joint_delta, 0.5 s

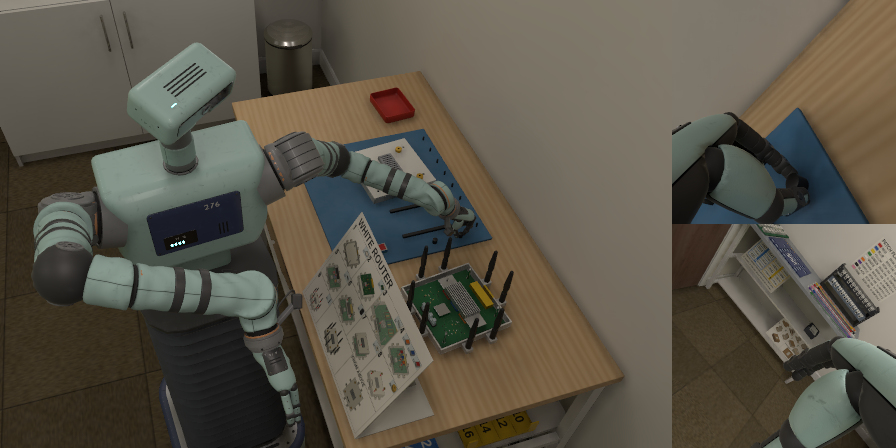R joints 124 32 -101 99 -120 77 -105, 476 41 349, 0 0 -100, 100 0 0, 81, tips 13 -10 103, 18 89 104, 3 90 105. L joints -37 32 42 91 36 -68 76, 38 721 20, -2 3 -100, 2 -100 -3, 3, tips 13 -27 104, 13 -49 106, 5 -38 53. Torso joints 323. Base. Camera 1002 -116 1405, -61 28 -74, 40 92 2

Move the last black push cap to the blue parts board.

L500500500499500501500515t500511500i499489499m500501504 B500500500
